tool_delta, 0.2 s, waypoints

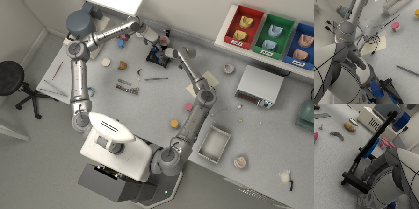R -114 1568 816, -17 98 10, -88 -19 43, 28, tips 15 29 134, 25 73 135, 6 72 135, -11 73 131. L -187 1389 819, 0 100 0, -90 0 44, 59, tips 10 2 134, 16 -101 136, 6 -47 80, -11 -44 72. Base. Camera 1599, -11 95 31, 99 12 0

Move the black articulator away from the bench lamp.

R501500499500501501495t500508498i499497499m500498499r500499500 L499501506500500500488t502491500i500509500m500500500r500500500 B500500500
